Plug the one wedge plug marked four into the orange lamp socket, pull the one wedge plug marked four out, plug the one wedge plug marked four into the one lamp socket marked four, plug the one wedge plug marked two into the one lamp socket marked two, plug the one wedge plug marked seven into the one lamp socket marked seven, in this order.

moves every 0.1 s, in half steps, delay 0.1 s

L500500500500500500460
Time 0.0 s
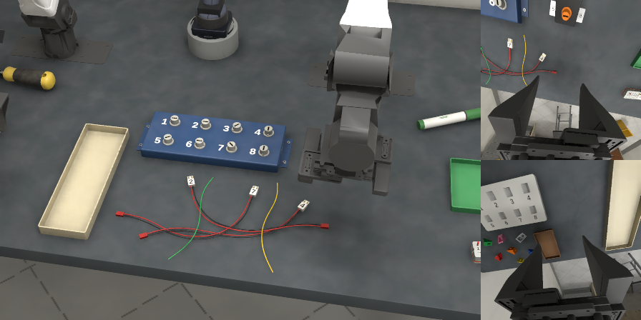C546 R389721485502600503598499482075 L534722458500600502598501482075

L486508502498506499460
L464520508495518498460
L451534511494526495475
L450540513494530495500
L457542509495528496500
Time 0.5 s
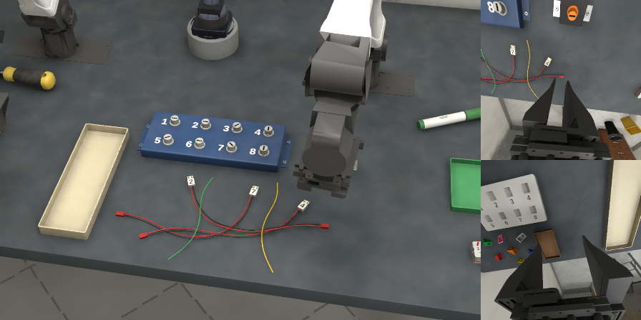C546 R389721485502600503598499482075 L526729460502600500595498469020

L462544507495528496500
L464550506495530496500
L471562507496534494500
L480560506496530494500
L490550507498522495500
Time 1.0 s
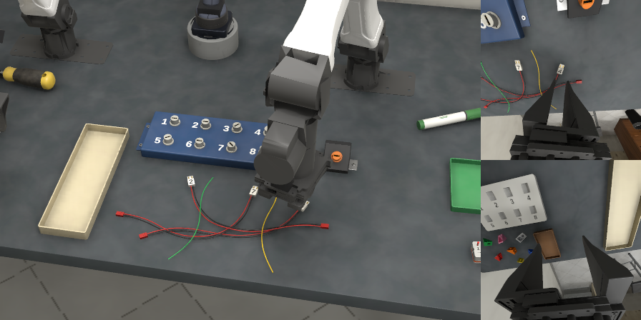C546 R389721485502600503598499482075 L518739460504600494585494449020

L498534505500514496500
hold
hold
hold
L500514496503502499500
L500518489502502501500
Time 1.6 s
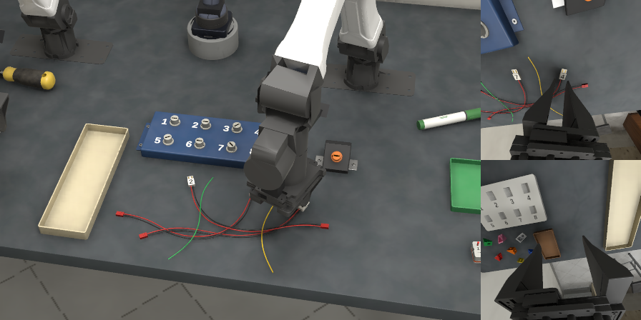C546 R389721485502600503598499482075 L518742461504600493583492445020

L501524492504502502500
L503524497504502500500
L504522500
L504520500
L505520502
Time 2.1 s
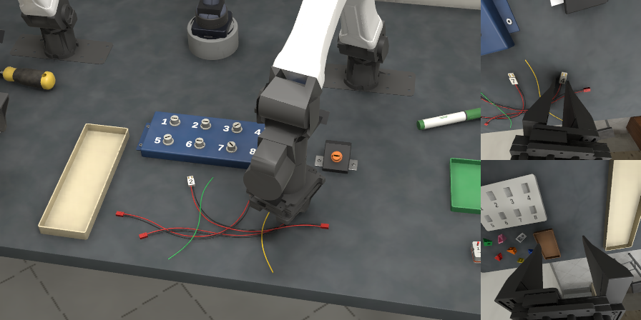C546 R389721485502600503598499482075 L518746460504600495582494444020

L506520505
hold
L506516505504500500480
hold
L507516503
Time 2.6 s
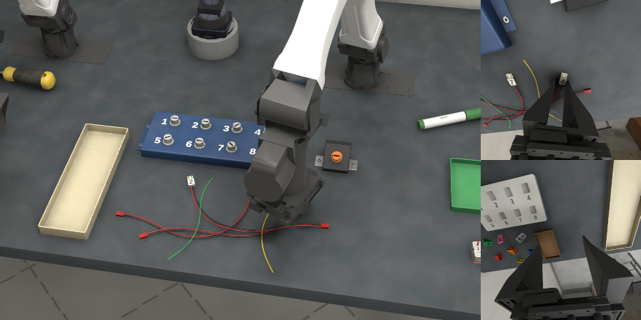C546 R389721485502600503598499482075 L518747460504600495583494444010

hold
hold
hold
hold
L510494502492492503509
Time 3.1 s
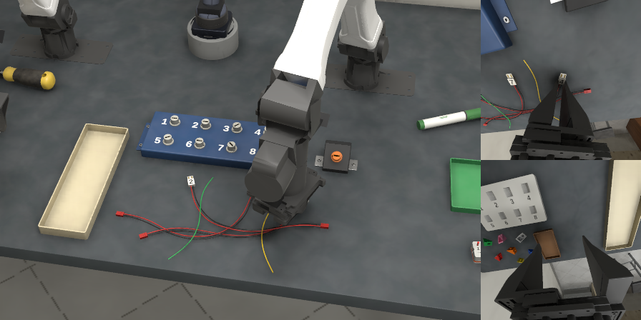C546 R389721485502600503598499482075 L518747460504600495583494444010

L514472502480484506500
L524460511469476510500
L532456517463472514509
L543464526458470516500
L552478536458470516500
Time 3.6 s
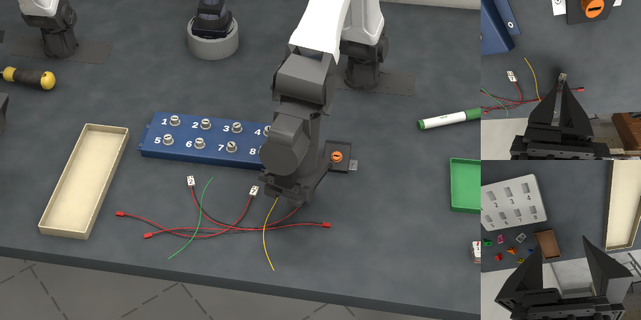C546 R389721485502600503598499482075 L522741463499597477590491458010

L554494542460470517500
L548506539464470517500
L532510532469476515500
L515512524475482511500
L507510514481486507500
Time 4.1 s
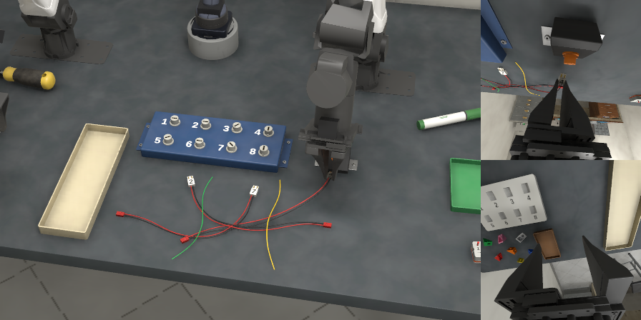C546 R389721485502600503598499482075 L531740471496586449598493480011

L505506509487490505500
hold
hold
L500500500497498501500
hold
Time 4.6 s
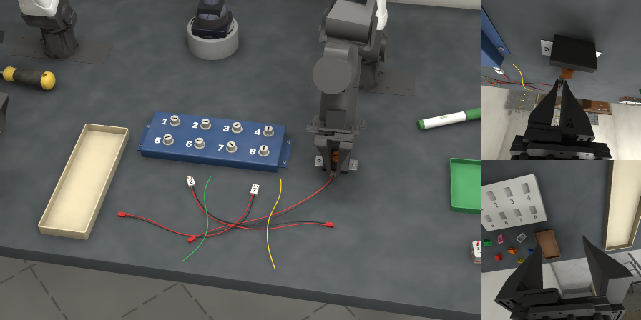C546 R389721485502600503598499482075 L532742473496582443599494486011

L499502502497498501509
L502514505502498501500
L505526509505498502500
L505528509
L506524511505498502500
L509520528507500499509
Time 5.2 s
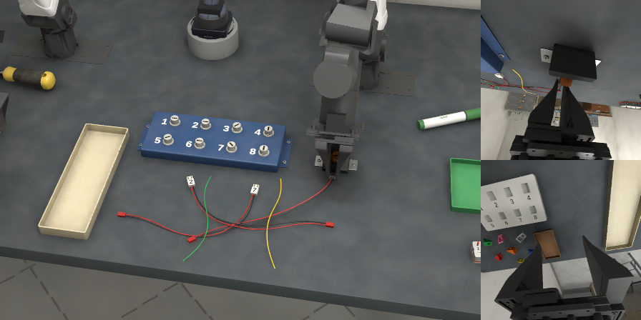C546 R389721485502600503598499482075 L533745474496583444599496486011

L513518543513500495500
L512512547513502495509
L513508545516500494509
L517516554519500493500
L520524562526500492500
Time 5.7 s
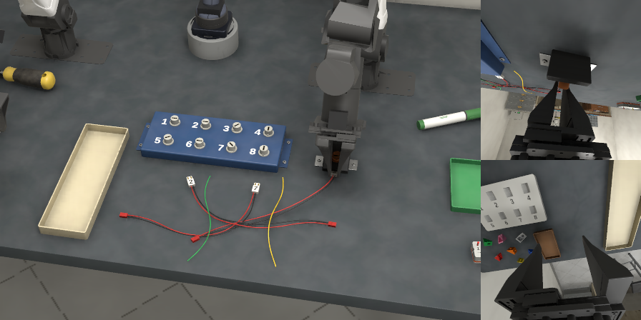C546 R389721485502600503598499482075 L533744476495582444599496486011

L521526564538502489500
L521524564552502486500
L521522564561502486509
L521520564564500485509
L520516564562500484500
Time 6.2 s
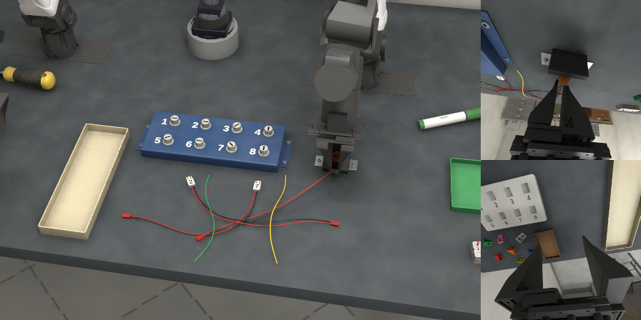C546 R389721485502600503598499482075 L534744477498591458599496485011

L519510559559500485500
L518510557547500488500
L516508553
L514506541522500495500
L510504526514500498500
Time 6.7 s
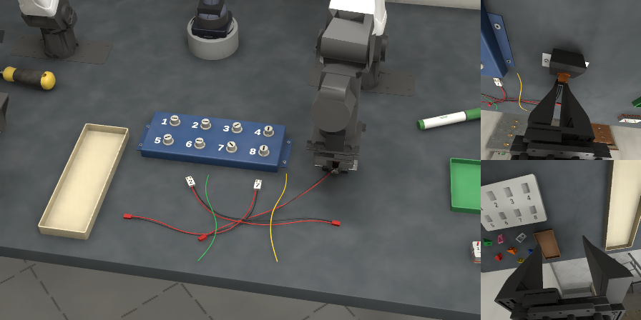C546 R389721485502600503598499482075 L534744479502597476599494484011

L505498504507500499500
L499492487503500499500
L498484484507500499500
L499480488517500497500
L500484496
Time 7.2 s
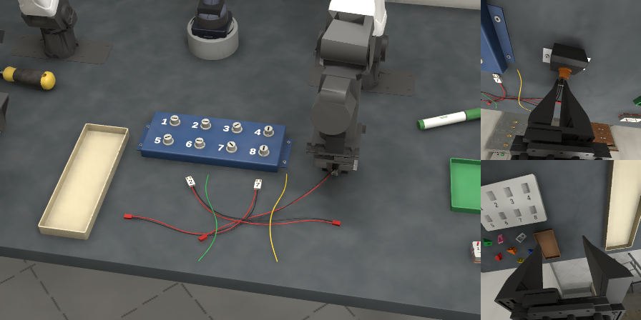C546 R389721485502600503598499482075 L534742476502597478599494485011

L499492497510502498500
L502498501504502500500
hold
hold
L494474499501500503492
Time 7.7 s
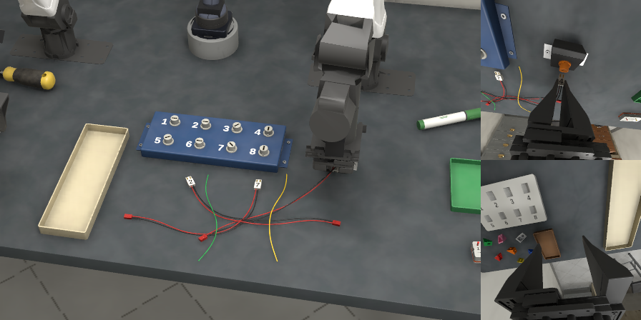C546 R389721485502600503598499482075 L534741476503598483599494484011

L490452502
L494454508504500500500
L496472518510500498500
L499494522510500498500
L499508517507500499500
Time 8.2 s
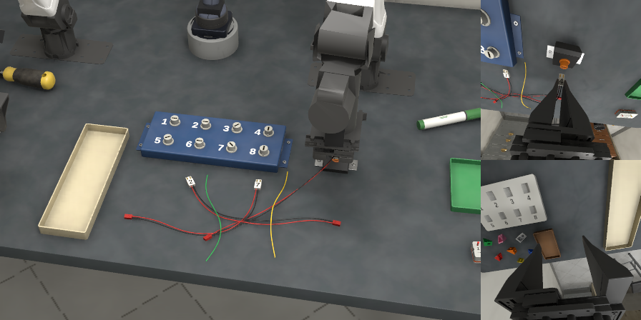C546 R389721485502600503598499482075 L533735479505599489598494483010

L500512511
hold
hold
hold
hold
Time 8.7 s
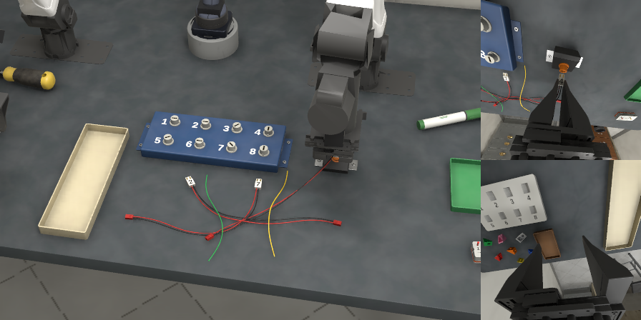C546 R389721485502600503598499482075 L534736480505599490598494483010

L503506508505500498500
L507506510506500496500
L505508509507500494500
L503508508
L502508505
L500508504504500500500
